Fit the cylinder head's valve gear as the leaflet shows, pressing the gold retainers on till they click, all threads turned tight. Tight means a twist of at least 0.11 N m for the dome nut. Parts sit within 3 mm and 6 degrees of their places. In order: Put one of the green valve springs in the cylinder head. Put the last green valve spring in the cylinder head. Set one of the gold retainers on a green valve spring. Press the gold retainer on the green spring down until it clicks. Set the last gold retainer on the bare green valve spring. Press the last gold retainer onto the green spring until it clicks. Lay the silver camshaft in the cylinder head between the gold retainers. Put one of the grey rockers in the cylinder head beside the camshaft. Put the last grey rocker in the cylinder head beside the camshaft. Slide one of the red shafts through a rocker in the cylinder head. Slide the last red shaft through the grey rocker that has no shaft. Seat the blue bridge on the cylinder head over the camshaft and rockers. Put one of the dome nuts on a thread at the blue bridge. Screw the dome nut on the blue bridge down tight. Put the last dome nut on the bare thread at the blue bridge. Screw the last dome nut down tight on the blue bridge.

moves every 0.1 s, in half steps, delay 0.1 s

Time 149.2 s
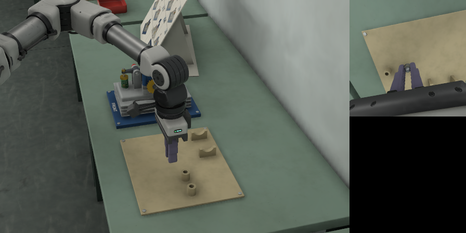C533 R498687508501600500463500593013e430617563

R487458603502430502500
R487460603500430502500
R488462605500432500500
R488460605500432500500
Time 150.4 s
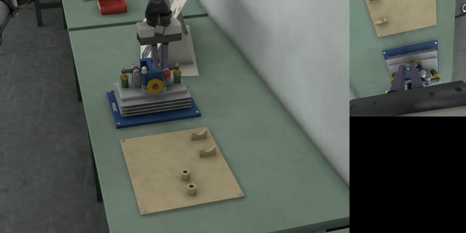C533 R488661578500600500409500458013e399602568

R488510607502430500500
R489522599502434500500
R492522578502448500500
R494516554500464500500
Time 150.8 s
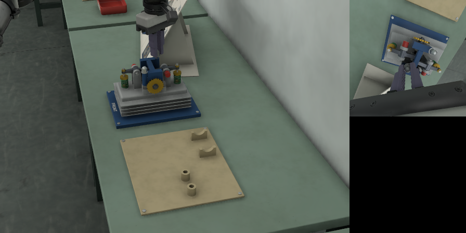C533 R485664599500600501439501421013e401604568

R498508527500482500500
R499504508
hold
hold
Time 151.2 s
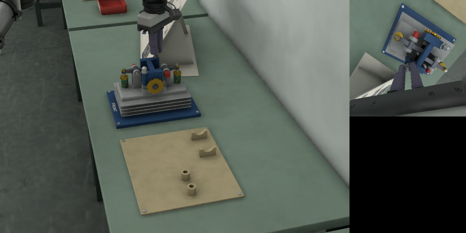C533 R485665603500600501446501416013e402605568

R500502500
R502504498
R502508498
R500508500502500498500
R500508500
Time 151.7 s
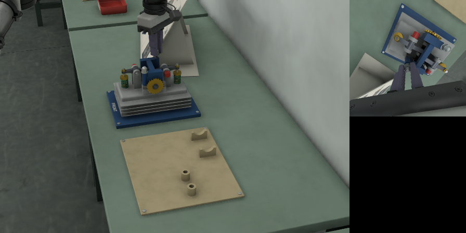C533 R485666602500600501446501416013e402606568

R500508500500500500500
hold
hold
R500502500500548500500
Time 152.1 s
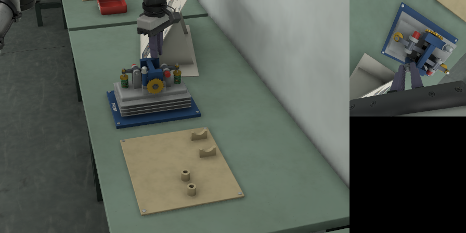C533 R485667603501600501446502416013e401606568

R500502500500596500500
R500502500500614500500
R500502500502616500500
R500502500502616500500
